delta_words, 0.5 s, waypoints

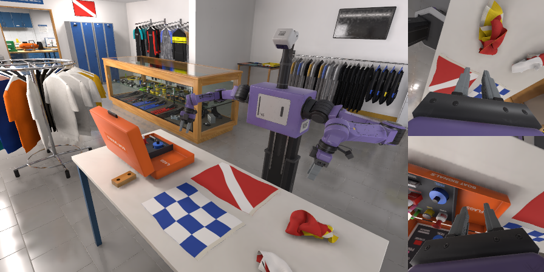R -120 600 1414, -24 94 -22, 93 17 -32, 36. L 458 526 800, -21 98 6, -39 -3 -92, 29. Base. Camera 776, 1 41 91, 100 -2 0

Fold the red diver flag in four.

R right 106 down 30 near 53 tipaway 10 ccw 29 tipright 4 L left 23 down 81 away 110 tipnear 4 cw 11 tipright 10 open 4 B500500500
